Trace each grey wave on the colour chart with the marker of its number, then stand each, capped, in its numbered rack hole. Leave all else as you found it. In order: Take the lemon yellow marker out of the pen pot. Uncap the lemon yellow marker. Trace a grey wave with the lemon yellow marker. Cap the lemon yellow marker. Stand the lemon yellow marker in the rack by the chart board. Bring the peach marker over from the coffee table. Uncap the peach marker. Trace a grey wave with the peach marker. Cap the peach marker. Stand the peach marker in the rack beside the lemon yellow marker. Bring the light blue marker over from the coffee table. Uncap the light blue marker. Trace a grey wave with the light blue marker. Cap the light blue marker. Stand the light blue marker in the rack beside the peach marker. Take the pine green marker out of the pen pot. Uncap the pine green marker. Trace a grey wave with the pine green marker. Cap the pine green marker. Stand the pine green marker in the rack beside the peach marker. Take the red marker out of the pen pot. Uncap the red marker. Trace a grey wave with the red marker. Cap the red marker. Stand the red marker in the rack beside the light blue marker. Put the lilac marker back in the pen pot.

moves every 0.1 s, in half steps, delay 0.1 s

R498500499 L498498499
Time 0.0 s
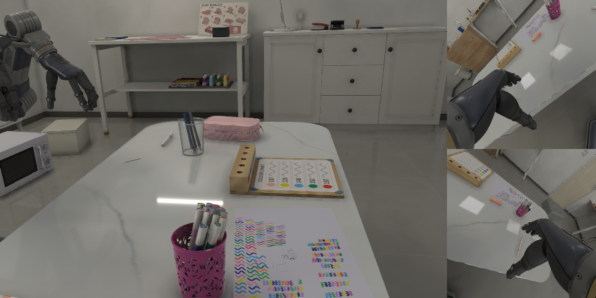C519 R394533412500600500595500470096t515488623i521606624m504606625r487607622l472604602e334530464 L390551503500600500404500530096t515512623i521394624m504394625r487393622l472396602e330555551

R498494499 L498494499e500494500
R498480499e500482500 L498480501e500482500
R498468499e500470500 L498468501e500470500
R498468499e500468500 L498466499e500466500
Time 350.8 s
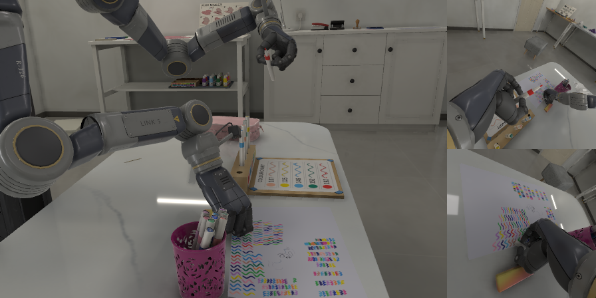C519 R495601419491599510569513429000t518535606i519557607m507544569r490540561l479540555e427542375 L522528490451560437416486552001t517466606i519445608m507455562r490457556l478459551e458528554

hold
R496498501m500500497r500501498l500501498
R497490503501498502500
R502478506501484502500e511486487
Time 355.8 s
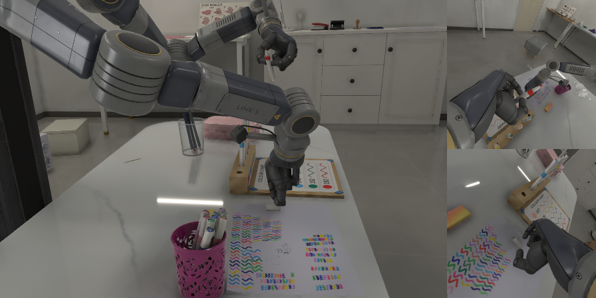C519 R520594437501599486493514599015t517528606i516573610m506544574r490540566l479539559e462514382 L522528490451560437416486552001t517466606i519445608m507455562r490457556l478459551e458528555

R498476499
R498492499
hold
hold
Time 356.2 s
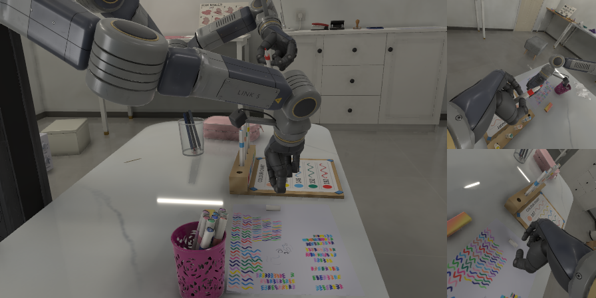C519 R520587436501599486494514599012t518528606i517566608m506544574r490540566l479539559e462511380 L522528490451560437416486552001t517466606i519445608m507455562r490457556l478459551e457527554

R498498501500508500500t500498500i500499500
R498498501500518500500t500501499i501496499m500500499r500500498l500500499
R498498501500532500500t500499500i500499500m500500501r500500499l500500501
R500498500500542500500t500503499i500496499m500500499r500500499l500500499
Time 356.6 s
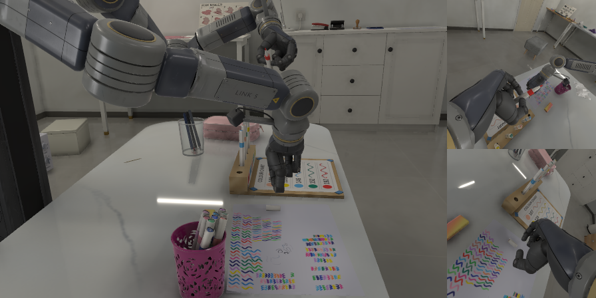C519 R520587436499599486503514599011t517528606i518564607m506543573r490540565l479539559e461512378 L522528490451560437416486552001t517466606i519445608m507455562r490457556l478459551e457527554

R500498500500548500500t500500501i500501501m500500501r500500501l500500501e487496472
R498500501500552500500
R498498501499552498500
R500498500499552498500
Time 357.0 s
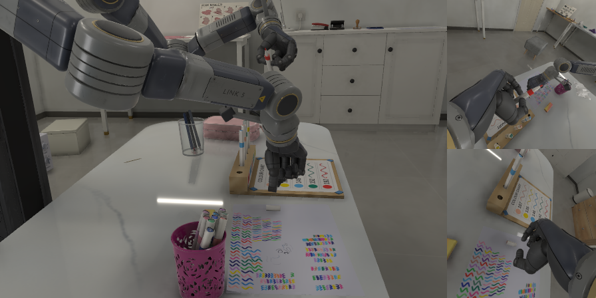C519 R520587437494599487539515591011t517529606i518565608m506543574r490540566l478539560e458511372 L522528490451560437416486552001t517466606i519445608m507455562r490457556l478459551e458528555

R500498500500552500500e499484488
R499498502502552499500
R498498501502554499500
R498498501500554500500
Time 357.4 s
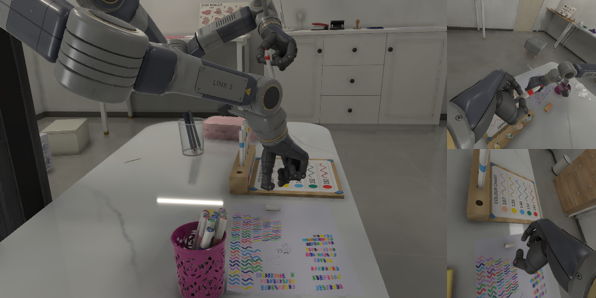C519 R520587437490599490571514569011t517529606i518565608m506543574r490540566l478539560e457508369 L522528490451560437416486552001t517466606i519445608m507455562r490457556l478459551e458527554

R500498500500552500500e505496505
R498498501500552500500
R500498500500554500500
R498498501500554500500
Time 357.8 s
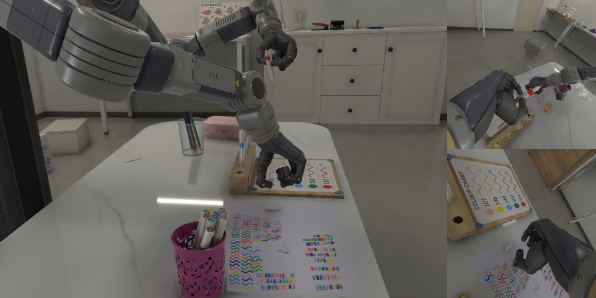C519 R520586437487599494591514540011t517529606i518565608m506543574r490540566l478539560e458508369 L522528490451560437416486552001t517466606i519445608m507455562r490457556l478459551e458528554

R498500501500552500500e507512521
R498498501500552500500
R498498501500552500500
R498500501500552500500
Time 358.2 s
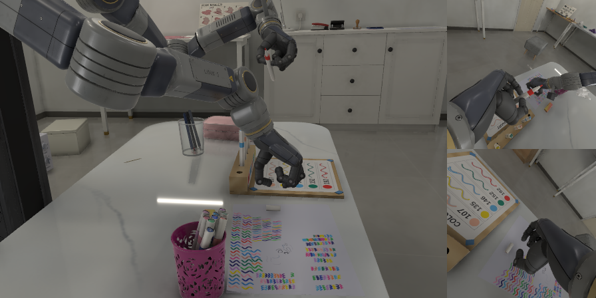C519 R520586438486599500599514496011t517529606i518565608m506543574r490540566l478539560e459511373 L522528490451560437416486552001t517466606i519445608m507455562r490457556l478459551e458528554

R498500501500552500500e512510532
R498498501500552500500
R498498501500552500500
R496500501500552500500
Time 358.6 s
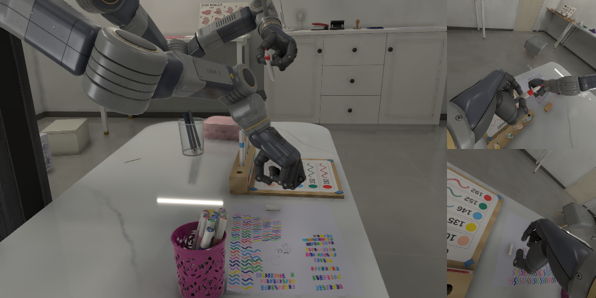C519 R520586438487599506590514458011t517529606i518565608m506543574r490540566l478539560e461514380 L522528490451560437416486552001t517466606i519445608m507455562r490457556l478459551e458528555

R498498499499552498500e512504538
R498498499499552496500
R498498501499552496500
R496500501499550496500
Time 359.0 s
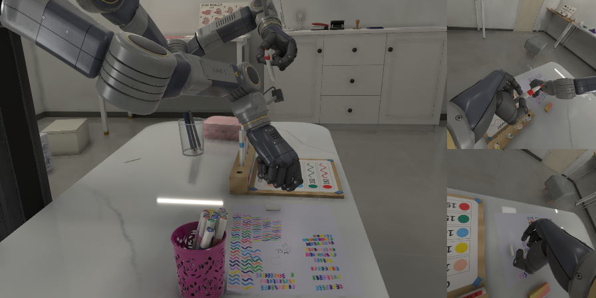C519 R520586438491599510570513429011t517529606i518565608m506543574r490540566l478539560e463516388 L522528490451560437416486552001t517466606i519445608m507455562r490457556l478459551e458527554

R496498501498550494500
R496498501498552494500e509500543
R496498501497552495500
R496498501496550493500
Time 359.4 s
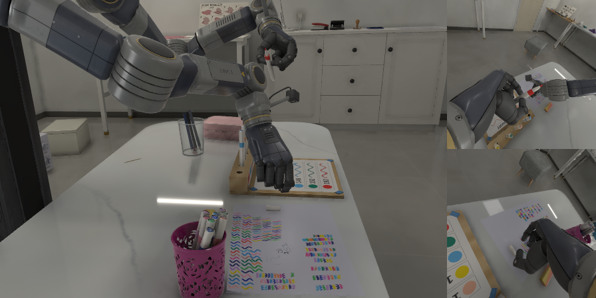C519 R520586439499599511537510408011t517529606i518565608m506543574r490540566l478539560e464518397 L522528490451560437416486552001t517466606i519445608m507455562r490457556l478459551e458527554

R496500501498550494500
R496502501498548494500
R498512501498538494500
R498524501499526496500
